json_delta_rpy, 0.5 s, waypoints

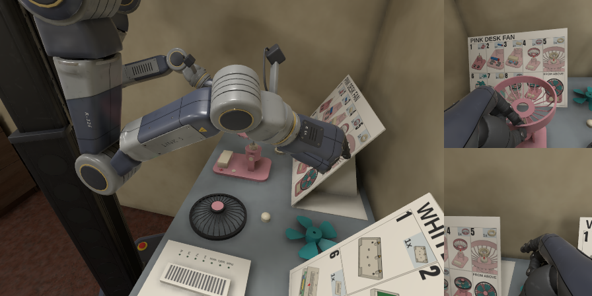R 447 -267 238, 38 55 -74, 82 -57 0, 72, tips 15 -12 123, 15 106 124, 6 44 75, -10 40 66, -21 39 60. L 348 16 189, 9 -51 -86, -99 4 -12, 0, tips 14 -41 124, 17 -52 125, 6 -45 63, -10 -42 56, -22 -42 51. Base. Camera 191 -602 490, 17 83 -54, 98 -22 -3

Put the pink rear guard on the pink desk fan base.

{"right": {"position": {"x": -0.1, "y": 0.0, "z": 0.0}, "thumb": {"thumb_x": -0.2, "thumb_y": 0.3, "thumb_z": 0.1}, "index": {"index_x": 0.3, "index_y": 0.1, "index_z": 0.5}, "middle": {"middle_x": 0.0, "middle_y": 0.0, "middle_z": -0.1}, "ring": {"ring_x": 0.0, "ring_y": 0.2, "ring_z": 0.1}, "little": {"little_x": 0.2, "little_y": 0.4, "little_z": 0.9}}, "left": {"position": {"x": 0.5, "y": 5.6, "z": -9.2}, "rotation": {"roll": -0.9, "pitch": 0.1, "yaw": 0.0}, "thumb": {"thumb_x": 5.4, "thumb_y": -25.8, "thumb_z": -12.0}, "index": {"index_x": 5.3, "index_y": 26.1, "index_z": -13.8}, "middle": {"middle_x": 0.0, "middle_y": 0.5, "middle_z": 0.0}, "ring": {"ring_x": -0.1, "ring_y": -0.2, "ring_z": -0.1}, "little": {"little_x": 0.5, "little_y": 0.4, "little_z": 0.3}}, "base": {"forward": 0.0, "left": 0.1, "turn_left": 0.0}}
